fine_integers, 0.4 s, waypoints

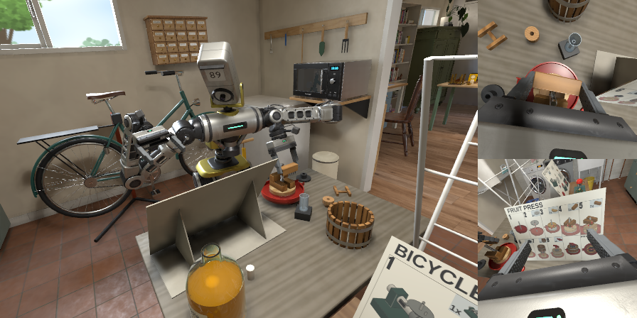R 305 -337 294, 85 34 -41, 35 -93 -3, 110. L 364 107 154, 42 6 -90, 13 -99 0, 81. Base. Camera 1083 -423 570, -84 37 -39, 43 90 -6
30451,-33697,29403,-24304,-4179,-15606,11000,36428,10717,15391,-30291,-1922,-6765,8083,0,0,0

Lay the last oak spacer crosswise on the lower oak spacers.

30451,-33686,29443,-24299,-4180,-15615,11000,36037,10603,14266,-30334,-1904,-6689,6010,0,-4,-3
